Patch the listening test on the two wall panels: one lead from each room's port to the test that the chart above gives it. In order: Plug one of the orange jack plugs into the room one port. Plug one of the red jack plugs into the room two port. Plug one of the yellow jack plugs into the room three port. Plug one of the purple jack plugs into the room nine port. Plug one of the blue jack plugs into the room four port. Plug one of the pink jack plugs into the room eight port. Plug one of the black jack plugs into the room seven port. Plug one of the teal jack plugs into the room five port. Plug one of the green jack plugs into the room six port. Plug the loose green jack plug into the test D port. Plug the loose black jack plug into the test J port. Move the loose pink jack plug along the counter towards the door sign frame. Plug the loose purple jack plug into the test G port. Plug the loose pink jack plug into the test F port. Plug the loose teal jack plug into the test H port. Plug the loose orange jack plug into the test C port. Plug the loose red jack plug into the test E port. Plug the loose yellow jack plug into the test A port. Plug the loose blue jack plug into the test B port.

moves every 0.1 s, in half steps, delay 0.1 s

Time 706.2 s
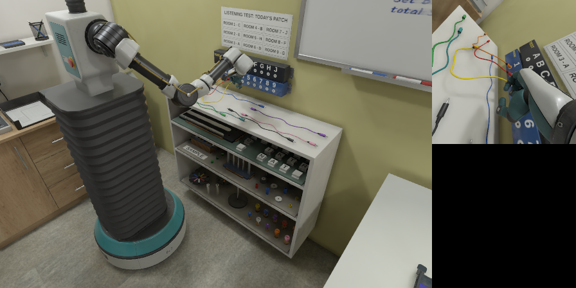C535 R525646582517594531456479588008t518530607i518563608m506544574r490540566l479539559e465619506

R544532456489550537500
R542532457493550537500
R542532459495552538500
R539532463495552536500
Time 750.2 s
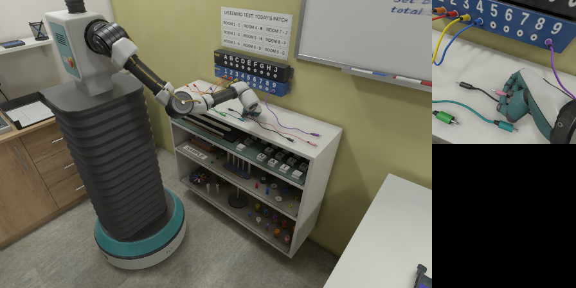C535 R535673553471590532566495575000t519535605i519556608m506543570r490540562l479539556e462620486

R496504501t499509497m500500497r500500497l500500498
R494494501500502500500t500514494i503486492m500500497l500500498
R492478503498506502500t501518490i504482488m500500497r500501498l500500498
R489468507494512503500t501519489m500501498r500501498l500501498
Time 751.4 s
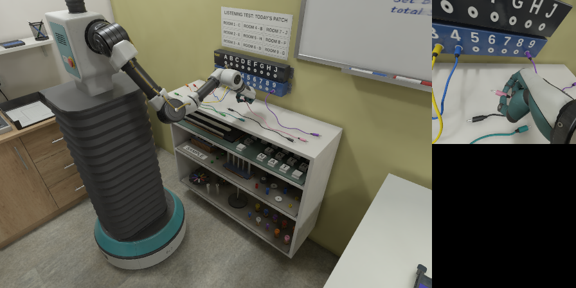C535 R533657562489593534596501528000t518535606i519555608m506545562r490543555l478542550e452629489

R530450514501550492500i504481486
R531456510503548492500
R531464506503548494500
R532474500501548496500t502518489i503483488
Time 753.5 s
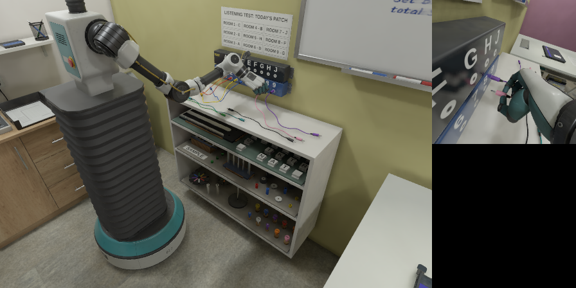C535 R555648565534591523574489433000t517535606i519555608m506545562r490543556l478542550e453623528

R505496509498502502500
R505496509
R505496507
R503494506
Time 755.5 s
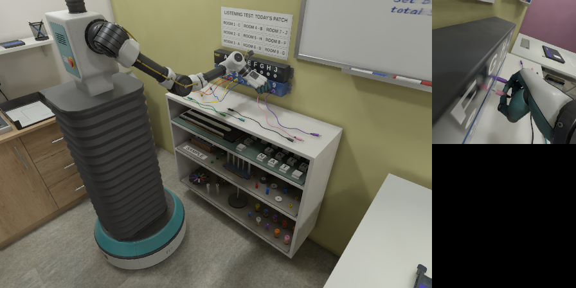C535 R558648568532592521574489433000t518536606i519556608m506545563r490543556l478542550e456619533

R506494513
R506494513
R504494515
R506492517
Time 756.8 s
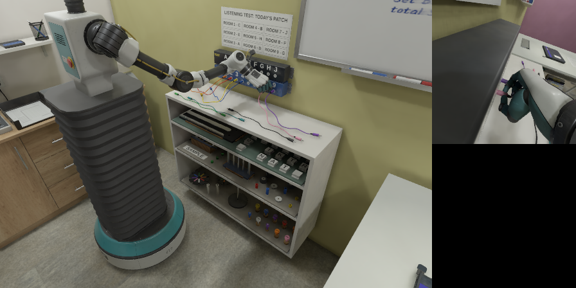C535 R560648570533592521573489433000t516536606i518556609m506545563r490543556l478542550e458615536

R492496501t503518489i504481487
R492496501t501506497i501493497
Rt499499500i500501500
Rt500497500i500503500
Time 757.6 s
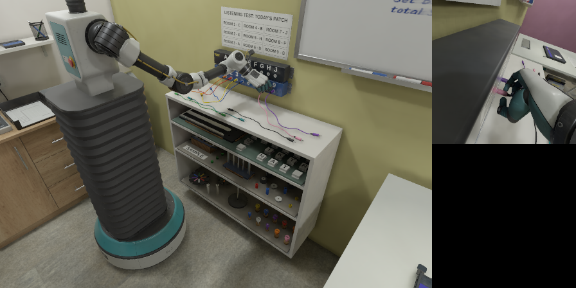C535 R559648571533592522574490433008t516530606i518563608m506544566r490542558l478541552e457617535

R496492497i500500499m500500505r500499504l501499503
R491476491i500499500m500499505l501498503
R486460486500498500500r500500502l501499503
R476464481502486502500l500500502
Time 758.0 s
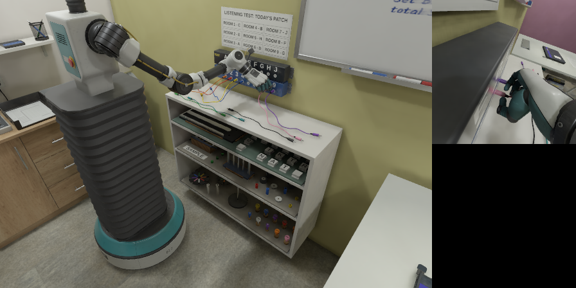C535 R558645569533592522574490433007t517531606i518564608m506544573r490541562l479539557e456617534

R469476478503470506500t500499500m500500501r500500502l500500502
R461486476503456506500r500500502
R455490478501446506500l500500501
R448494479499442506500
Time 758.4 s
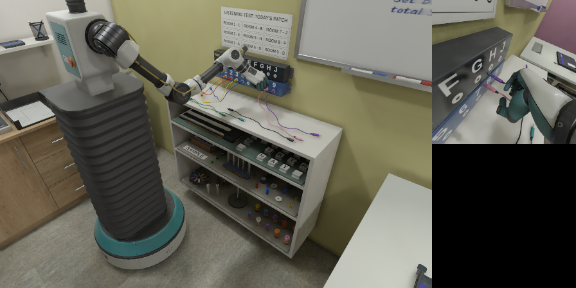C535 R551642565522593530589494454008t517531606i518563608m506544574r490541565l479538559e454624523

R446496482499440504500
R443502486497440504500
R441506488497438506500
R443514492497440506500
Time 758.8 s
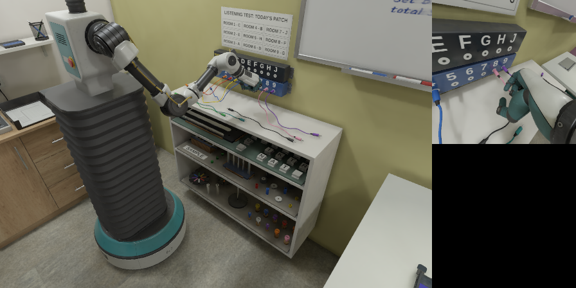C535 R539642562504594534600497497008t517530606i518563608m506544574r490541565l478539559e453629503

R446524497497440506500
R451538503501442506500
R455548508505442507500
R458554510507446505500
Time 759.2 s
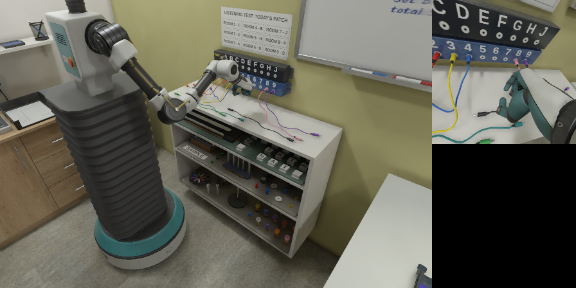C535 R527649561485594531591501541008t517530606i518563608m506544574r490541565l478539559e454627486

R464556511510452503500
R468554512512458502500
R472548510512466500500
R477540507510478499500
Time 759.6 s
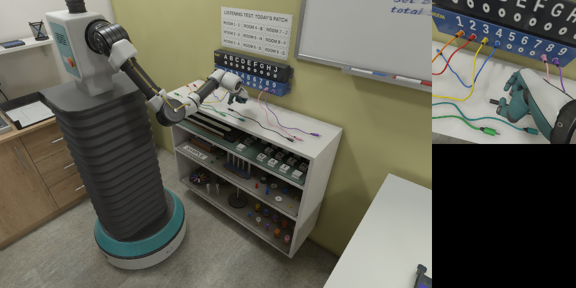C535 R519661564472591530572498570008t517530606i518563608m506544574r490541565l478539559e453626481

R485532504506488501500
R494520501
R498510502
R498502500500500500500
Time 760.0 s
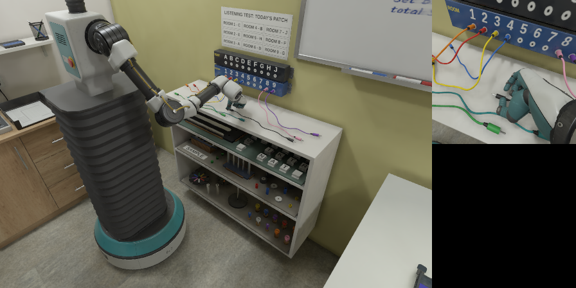C535 R516667564470590531565496576008t517530606i518563608m506544574r490541565l478539559e452627482

hold
hold
hold
R500508502500500498500
R502520502503500496500
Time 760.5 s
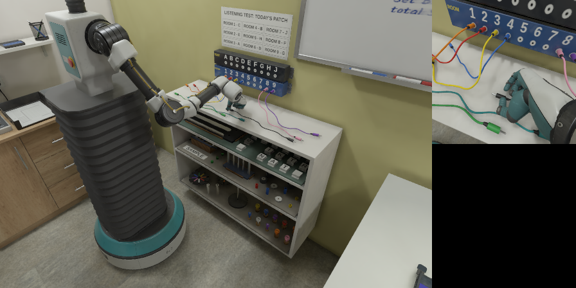C535 R516668564469590531565496576008t517530606i518563608m506544574r490541565l478539559e452627482

R500522502
R498518502
R498510502
R498504500
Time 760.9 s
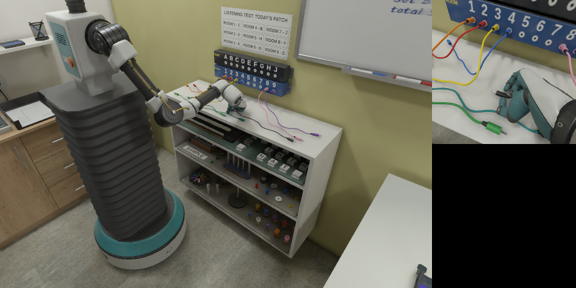C535 R517673564471590533565494576008t517530606i518563608m506544574r490541565l478539559e451629483

R498504500
hold
Rt500505501i501495500
hold
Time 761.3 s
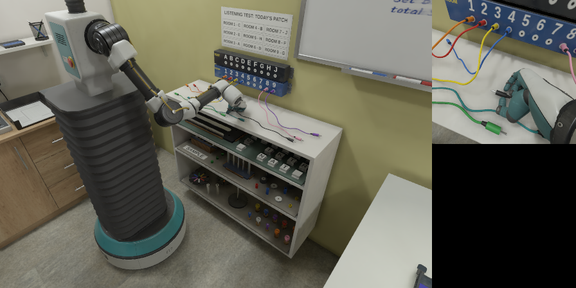C535 R517673564471590532565494576008t518530606i518563608m506544574r490541565l478539559e451629484

Ri500495500
Rt499503500i500495500
Ri501495500
Rt499500499i501498499
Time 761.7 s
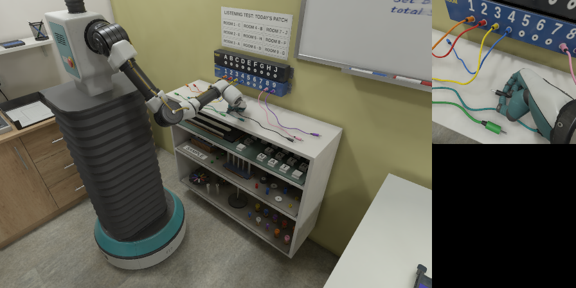C535 R517673564471590532565494575002t519534607i518557609m506544574r490541565l478539559e451629483

Rt499505497i501494496m500500498r500500499l501501499
Rt500509496i502491495m500500497r500500497l501500497
Rt500510496i502491495m500500497l501500497
Ri501491495m500500497r500500497
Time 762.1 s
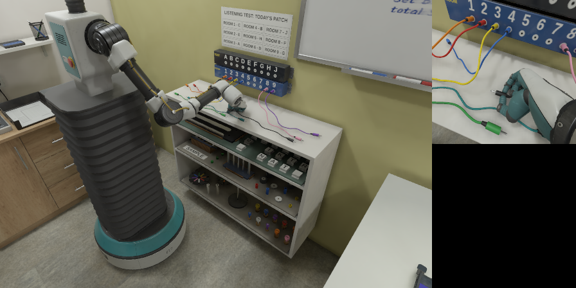C535 R517673564471590532565494575001t519534606i520555608m506544572r490541563l479539557e451629483

Rm500500497r500500497l501500497
Rm500500497
Rm500500497r500500497l500500498
Rm500500497l500501498
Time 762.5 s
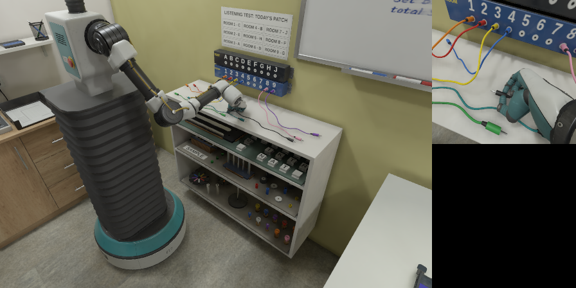C535 R517673564471590533565494575000t519534606i519555608m506544568r491541560l480539554e451629483

R498494502498502502500t501515492i503486491m500500497r499501498
R500476502498504502500t501519489i504482488r499501498
R505464505495512503500t501518490i504483489m500501498l500501499
R513464506491524505500t501514493i503487492m500501498r500501498
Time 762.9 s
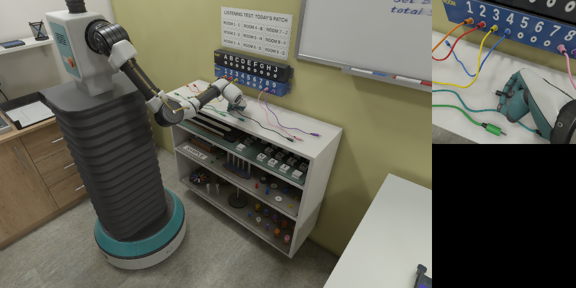C535 R517670565471590532567496574000t518535606i519555608m507544564r490541558l479540552e451629483

R517466508489536507500t500509495i502491494m500501498l500501499
R519466511489542505500l500501499
R518466513491546505500t500510495i502490494r500501499
R516466512493548505500t501513493i503488493
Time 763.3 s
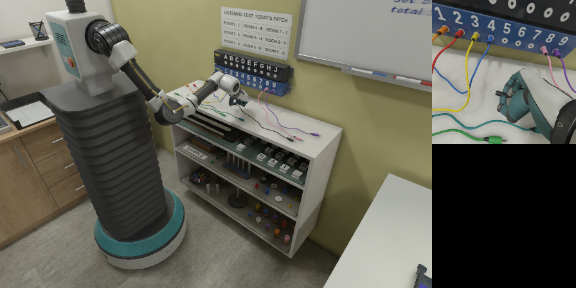C535 R522663566476591533585504553001t518534606i519555608m507545562r490542556l478541551e450630488

R516466514496548501500t501515492i503486491
R518464517496548499500t502517491i504485490
R520462517498548500500t502518489i504483488
R522462517498550498500t502520487i504481486
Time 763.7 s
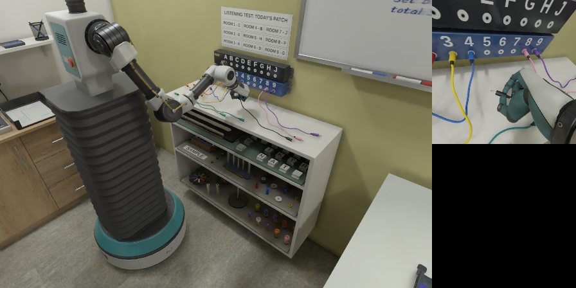C535 R526657570487592537598506519000t518535607i519555608m507545562r490543556l478542551e447633498

R524462515499550494500
R527460512499548492500
R529462508499548492500
R528466504497548490500
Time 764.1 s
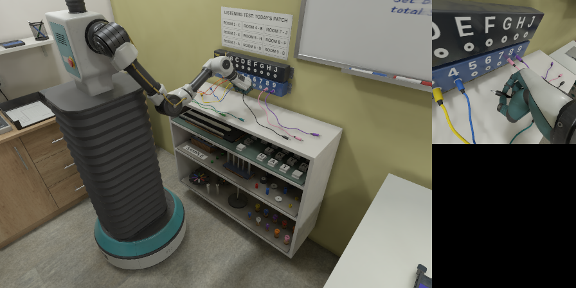C535 R533649572505592538598502483000t518535606i519555608m507545562r490543556l478542551e445633512

R528472500498546488500t502518489i504483488
R529480494498544488500t502520487i504481486
R528490490497540490500t501516491i503484490
R524498487497534492500t501511494i503488493m500500499r499501499l500501499
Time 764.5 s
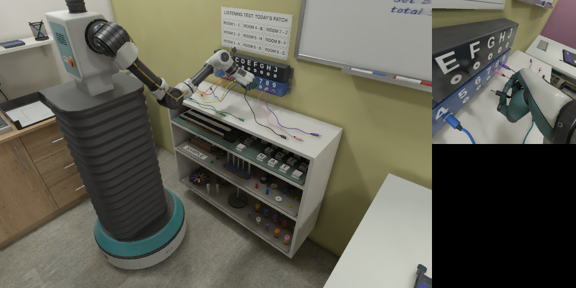C535 R541644572524592532587494451000t518535606i519555608m507545562r490543556l478542551e445630524

R521504491499526492500t501509495i502490494
R517506496499520494500
R510508499499512496500m500500501l500499500
R506504503
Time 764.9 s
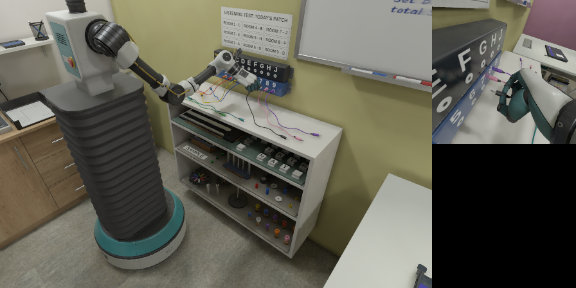C535 R546646570534591526576490436001t519535607i519555609m507545561r489543555l478543550e447627529

R504502503500502498500
hold
hold
R496496499
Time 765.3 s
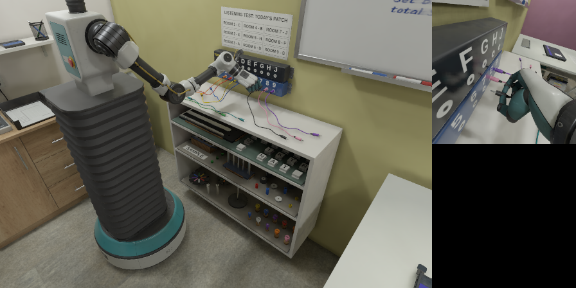C535 R547647570535590525575489434001t519534607i519555609m507545562r489543555l477542550e447627530

hold
R498498502498502502500
R503500506497504504500
R505500509497506504500
R505498509497506504500
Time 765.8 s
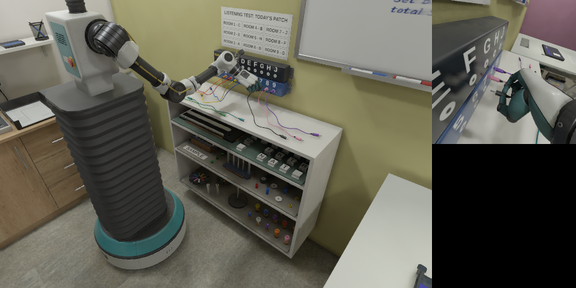C535 R548648571534591523574489433001t519534607i519555609m507545562r489543555l477542550e448626531

R503498508498504502500
R505496509
R505498507
R505496507500500500500
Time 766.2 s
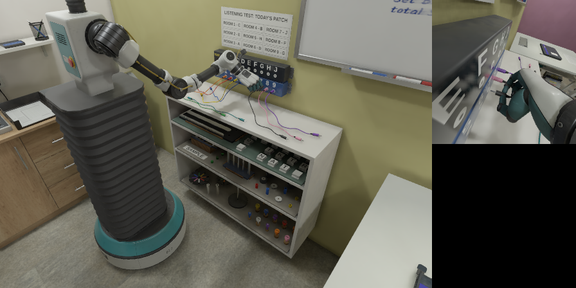C535 R549648573534592521572489431001t519534607i519555609m507545562r489543555l477542550e450623535

R503496506
hold
R498496502
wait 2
R498496502500502500500t501512494i502489493r500500501l501500501
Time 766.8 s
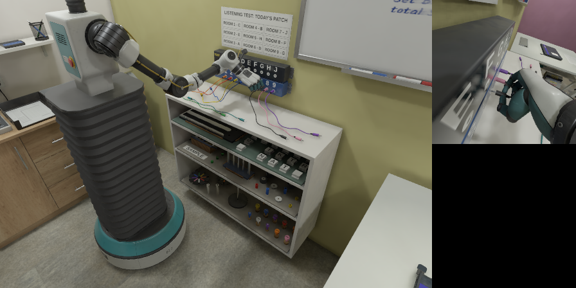C535 R550648574534592521572489431001t519535607i519555609m507545562r489543555l477542550e451621536

hold
hold
hold
hold
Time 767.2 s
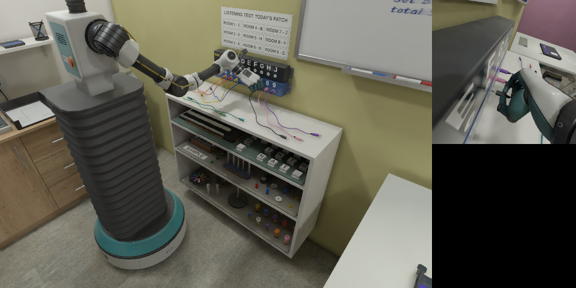C535 R550648574534592521571490431001t518535607i519555608m507545562r489543556l478542551e451621536

hold
R498496502
R500496502
R501494506
R503494508t502513493i503487492
R503496510t502516491i503485490
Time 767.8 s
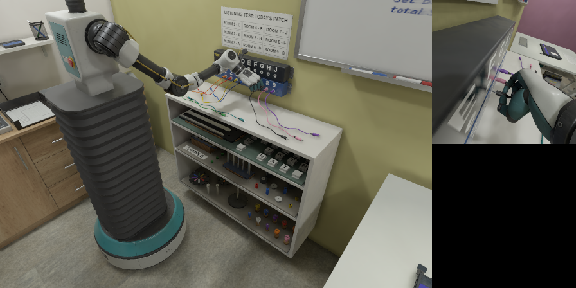C535 R551648574534592521571489431001t518535607i519555609m507545562r489543556l478542551e451620537

R505496511t503518489i504483488
R505496511t503520488i505481486
R505496511t503522486i505479484
R506496513t504524484i506477482
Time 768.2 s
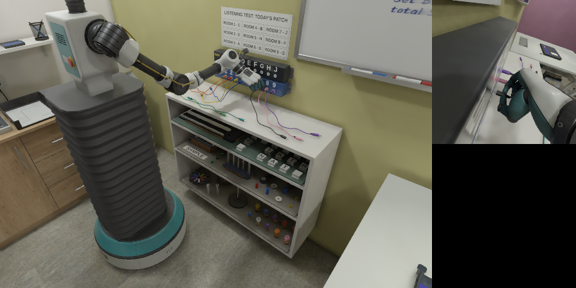C535 R552648575533592520571490431000t517535606i519555608m507545562r489543556l478542551e452619538

R508496515
R508496517
R509496519
hold
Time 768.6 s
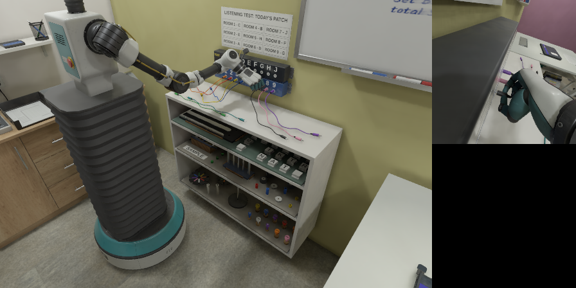C535 R552648576534592521571489431000t516536606i519555608m507545562r489543556l478542551e452618539

hold
hold
hold
R497496506
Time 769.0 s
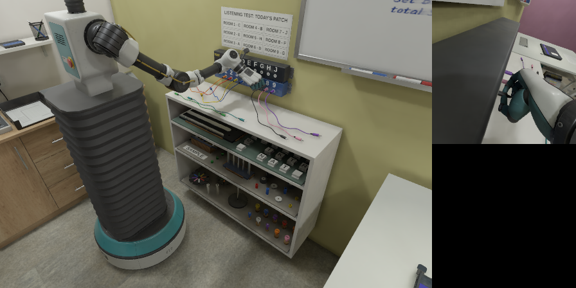C535 R553648577534592520571489430000t516536606i519556609m507545562r489543556l478542551e453617540

R492496501t503518489i504482487
R492496501t501506496i502493496
Rt499499500i500501500
Rt499496500i499503500
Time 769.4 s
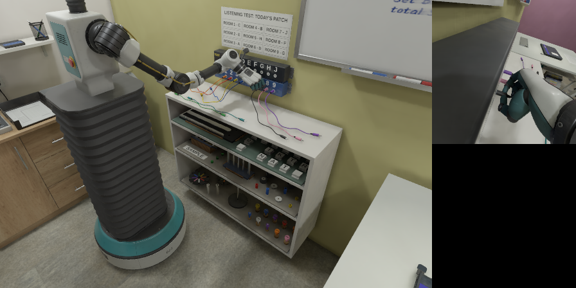C535 R552648577534592521571489431000t517536606i519556609m507545562r489543556l478542551e452618539

Rt499494500i499504500
R496498501t500495500i499506499m500499505r500498503l501498502
Rt501499500i499505498m500498507r500499503l501497503
Rm500498508r500498506l500499504
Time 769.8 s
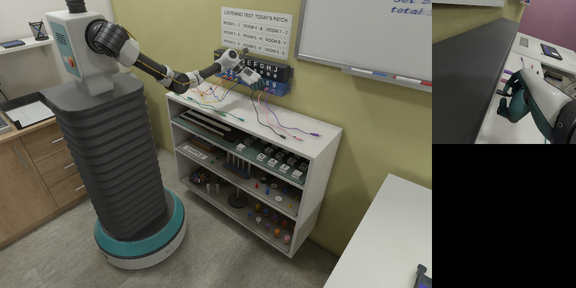C535 R552648577534592521571490431008t516530606i518563608m507544565r490542558l478540552e452618539

R497492495i500499500m500500506r500499503l500499504
R491476491m500501504r500500502
R486460484498498500500r500500502l501500502
R480462469488486498500m500500502l501500502
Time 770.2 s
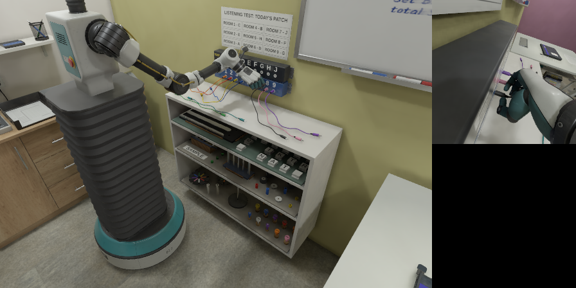C535 R551645576534592521572489431007t517531606i518563608m507544573r490541562l478539557e452619538

R474474456476474499500t501499500i500501500r500500502
R469488445468464500500r500500502l500500502
R466494441462456499500
R464504440460454498500
